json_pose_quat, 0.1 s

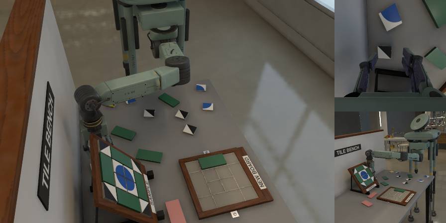R 694 -397 76, 3 -2 -100, -8 100 -3, 63. Base. Camera 1384 -358 885, -69 23 -69, 31 95 0
{"arm": {"position": [0.694, -0.397, 0.076], "rotation": [0.012, -0.043, 0.999, -0.012], "gripper": 0.063}, "base": [0.000, 0.000, 0.000]}

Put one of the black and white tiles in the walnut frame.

{"arm": {"position": [0.702, -0.411, 0.066], "rotation": [0.002, -0.018, 1.000, 0.000]}}
